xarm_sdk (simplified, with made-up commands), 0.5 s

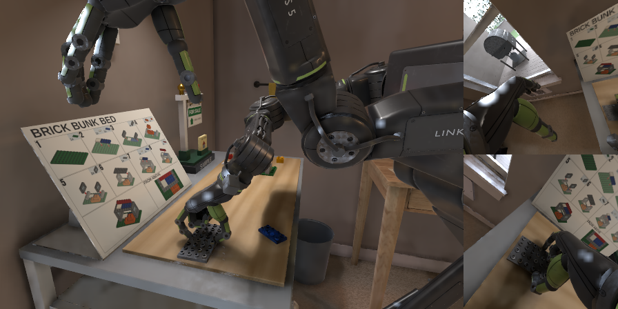R 525 -54 16, 0 2 -100, 94 -34 -1, 35, tips 16 12 112, 16 81 113, 7 43 70, -10 41 62, -21 39 56. L 582 136 336, 0 0 -100, -100 0 0, 96, tips 15 12 123, 21 -106 124, 4 -106 125, -13 -107 122, -28 -104 102. Base. Camera 510 443 348, -9 -96 -27, -100 9 0
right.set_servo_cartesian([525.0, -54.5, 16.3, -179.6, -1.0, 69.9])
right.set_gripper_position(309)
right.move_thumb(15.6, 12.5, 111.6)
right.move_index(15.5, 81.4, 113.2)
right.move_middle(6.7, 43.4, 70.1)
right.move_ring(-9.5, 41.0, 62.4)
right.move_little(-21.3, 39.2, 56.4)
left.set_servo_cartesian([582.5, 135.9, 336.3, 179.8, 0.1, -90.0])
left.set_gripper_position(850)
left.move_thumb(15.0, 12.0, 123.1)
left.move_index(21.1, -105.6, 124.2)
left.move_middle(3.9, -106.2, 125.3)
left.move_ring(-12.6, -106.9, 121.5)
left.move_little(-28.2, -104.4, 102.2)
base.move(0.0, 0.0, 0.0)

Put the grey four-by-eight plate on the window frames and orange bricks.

right.set_servo_cartesian([480.2, -154.5, 59.3, -180.0, -0.6, 88.9])
right.set_gripper_position(176)
right.move_thumb(15.3, 20.3, 109.9)
right.move_index(16.2, 73.0, 111.2)
right.move_middle(6.7, 44.4, 67.1)
right.move_ring(-10.2, 42.0, 59.5)
right.move_little(-21.5, 40.0, 53.6)
left.set_servo_cartesian([581.6, 134.6, 337.3, 179.8, 0.0, -90.0])
base.move(0.1, -0.1, 0.0)
